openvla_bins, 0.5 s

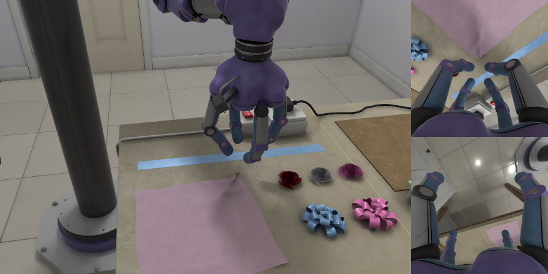R -367 59 408, 0 81 58, 84 -32 45, 195, tips 0 -110 179, 109 0 179, 0 109 179, -109 0 179. L 72 15 680, -2 81 58, -97 14 -22, 41, tips 0 30 179, 30 0 179, 0 -30 179, -30 0 179. Camera 1217, 0 -81 -58

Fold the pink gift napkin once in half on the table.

128 128 128 128 128 128 255 128 128 128 128 128 128 128 128 128 128 128 128 129 131 130 128 129 127 52 128 128 128 128 128 128 128 128 128 128 128 128
